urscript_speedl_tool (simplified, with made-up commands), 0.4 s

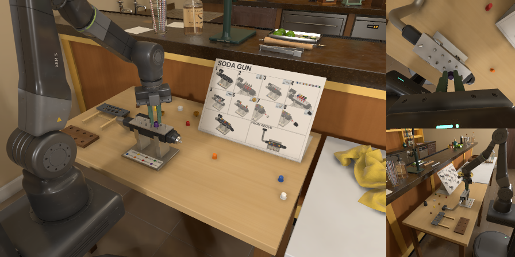R -137 485 820, 0 100 0, 97 0 24, 13. Base. Camera 1416, -1 54 84, 100 2 0

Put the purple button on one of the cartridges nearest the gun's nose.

speedl(in_tool([0.001, 0.001, 0.018, 0.00, 0.00, 0.00]), a=5)
rq_move(255)
set_base([0.000, 0.000, 0.000])
